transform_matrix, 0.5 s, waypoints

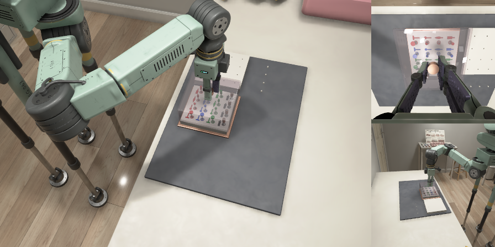R 637 26 889, 0 0 -100, -9 100 0, 20. Base. Camera 856 -524 1628, -27 48 -83, 92 40 -6
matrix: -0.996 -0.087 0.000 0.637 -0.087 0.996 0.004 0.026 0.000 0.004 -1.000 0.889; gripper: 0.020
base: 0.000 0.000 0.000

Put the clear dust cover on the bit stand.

matrix: -0.997 -0.078 0.000 0.638 -0.078 0.997 0.004 0.026 0.000 0.004 -1.000 0.872; gripper: 0.000
